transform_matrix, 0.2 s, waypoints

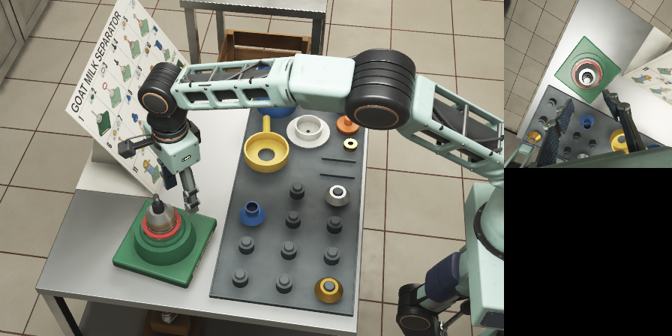R 662 -6 1026, 0 0 -100, 71 -71 0, 68. Base. Camera 391 713 2028, 11 -62 -78, -99 -16 -2
matrix: 0.709 0.706 0.004 0.662 0.706 -0.709 0.000 -0.006 0.003 0.003 -1.000 1.026; gripper: 0.068
base: 0.000 0.000 0.000

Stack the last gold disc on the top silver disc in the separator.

matrix: 0.708 0.706 -0.003 0.610 0.706 -0.708 -0.002 0.006 -0.003 -0.001 -1.000 1.016; gripper: 0.069
